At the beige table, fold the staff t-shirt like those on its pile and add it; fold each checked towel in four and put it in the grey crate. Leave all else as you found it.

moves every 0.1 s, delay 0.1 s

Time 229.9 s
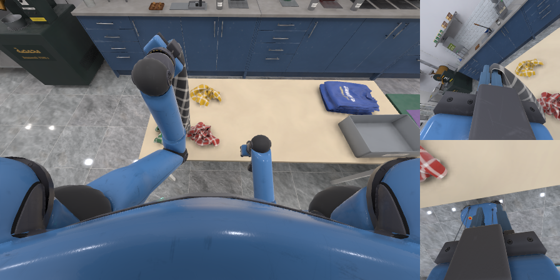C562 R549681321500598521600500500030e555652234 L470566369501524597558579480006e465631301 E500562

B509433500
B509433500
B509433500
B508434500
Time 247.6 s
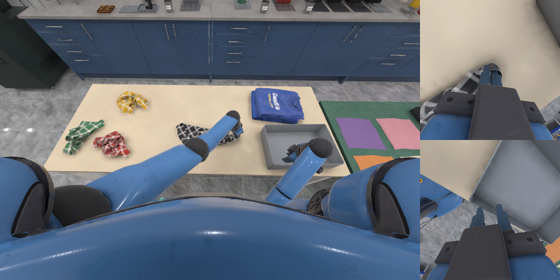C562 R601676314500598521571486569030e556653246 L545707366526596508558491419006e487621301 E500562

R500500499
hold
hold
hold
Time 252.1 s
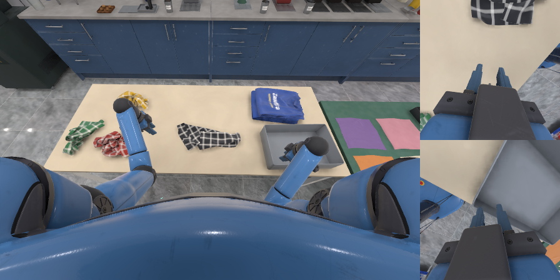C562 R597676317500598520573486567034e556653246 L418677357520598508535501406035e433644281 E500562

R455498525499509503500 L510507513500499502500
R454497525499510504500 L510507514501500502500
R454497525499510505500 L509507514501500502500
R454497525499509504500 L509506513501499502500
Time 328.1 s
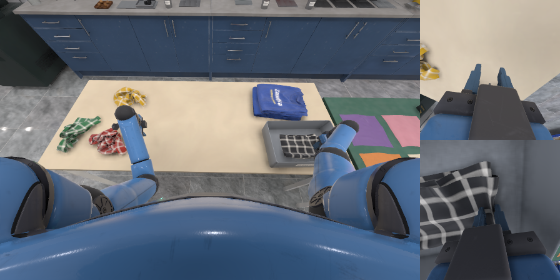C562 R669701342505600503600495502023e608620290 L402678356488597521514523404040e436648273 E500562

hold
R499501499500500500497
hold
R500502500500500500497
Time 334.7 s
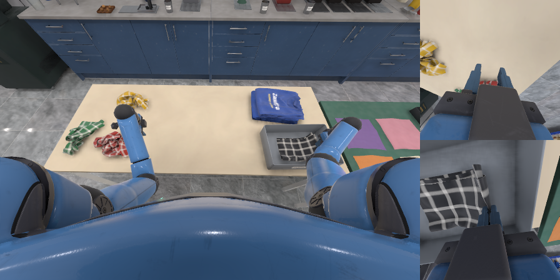C562 R666694342506600503600494502008e603626287 L402676356488597521514523404040e436647273 E500562

R500480500e501479501 L500481500e500480500
R500480500e500479500 L500480500e500480500
R499479499e500479500 L500479499e500480500
R499478499e500479500 L500478499e500479500
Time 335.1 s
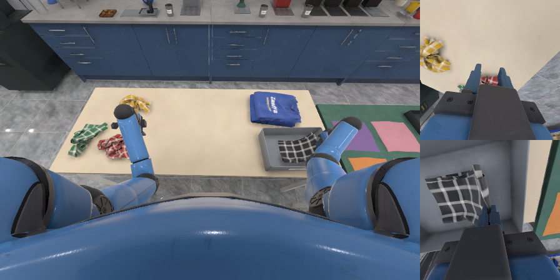C562 R666694342506600503600494502008e603626287 L402677356488597521514523404040e436647273 E500562

R500479500e501478501 L499479500e500479500
R500481500e501478501 L499481500e500480500
R500484500e501478501 L500485500e501480498
R500491500e501484501 L500491500e501487498
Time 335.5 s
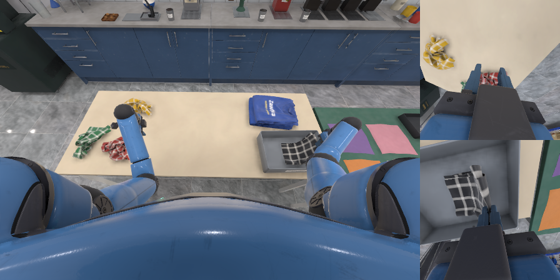C562 R666695342506600503600494502008e603626287 L402677356488597521514523404040e436647273 E500562

R500497500500500500500 L500497500
hold
hold
L500499500
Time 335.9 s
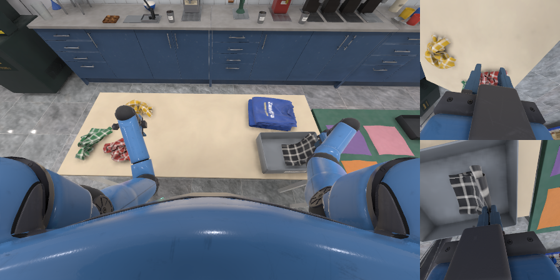C562 R665696342505600503600494502008e603625288 L402679356488597521514523404040e436648273 E500562

hold
hold
R493493500
R485486500
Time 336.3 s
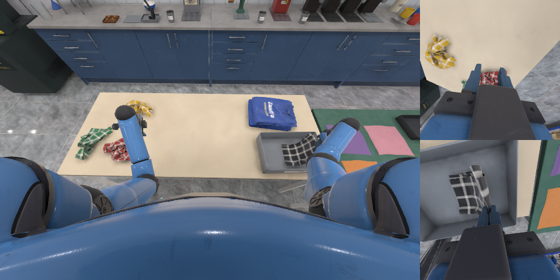C562 R665696342505600503600495502008e603625288 L402678356488597521514523404040e436648273 E500562

R477480500
R470475500500500499500
R467472500
R467472500500501500500
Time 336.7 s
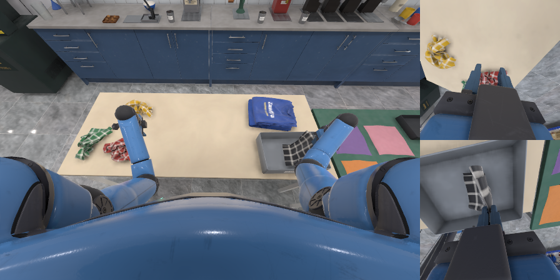C562 R654686342507600504600493502008e595633284 L402678356488597521514523404040e436648273 E500562

R467474501500501500500
R466477501501500499500
R464484501502500498500
R461489501503500497500
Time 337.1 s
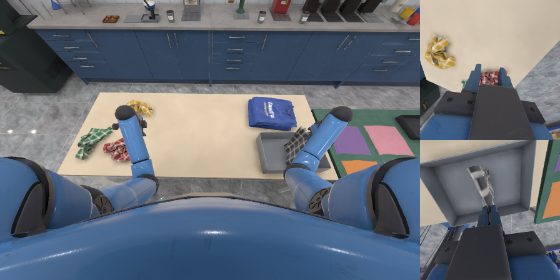C562 R639675342509599505600491501008e586639281 L402678356488597521514523404040e436648273 E500562

R459491500504500496500
R459492500504500496500
R459492500504499496500
R459492500504499496500
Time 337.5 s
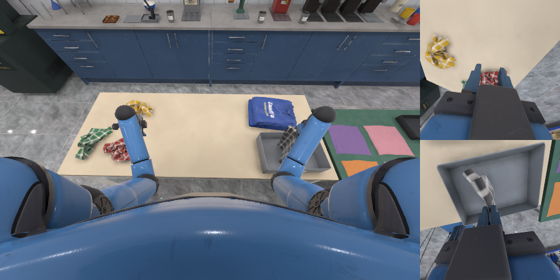C562 R621672342515598511599485501008e574645275 L402678356488597521514523404040e436648273 E500562

R460492500504500496500
R460493501504500497500
R458497501504500501500
R457500500503499505500
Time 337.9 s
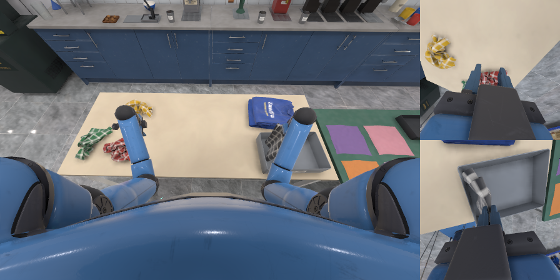C562 R602668343520596517598479500008e565649268 L402678356488597521514523404040e436648273 E500562

R457501500503499506500
R457501500503499506500
R456501501503499507500
R456501501503499507500
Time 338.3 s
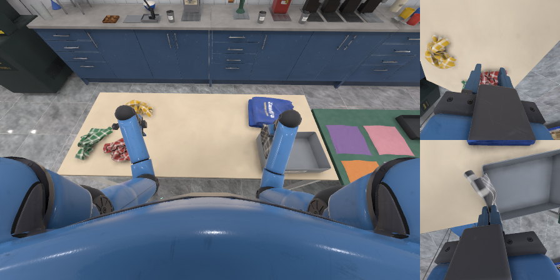C562 R583669343512597522599488500008e559651262 L402678356488597521514523404040e436648273 E500562

R456501500503499506500
R458501500503499506500
R466501500502499505500
R476500500502499504500
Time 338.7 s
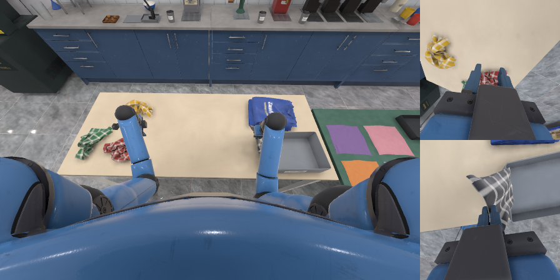C562 R564670343503596526600496501008e556652258 L402678356488597521514523404040e436648273 E500562

R488500500
R497500500
hold
hold
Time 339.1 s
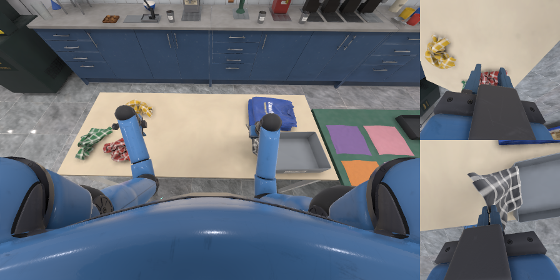C562 R559670343501596528600499502008e555652257 L402678356488597521514523404040e436648273 E500562

hold
hold
hold
hold
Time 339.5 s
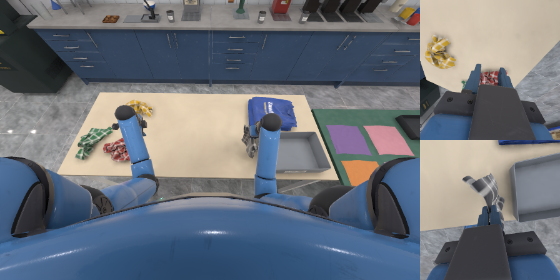C562 R559670343500596528600499502008e555652257 L402678356488597521514523404040e436648273 E500562

hold
hold
hold
hold
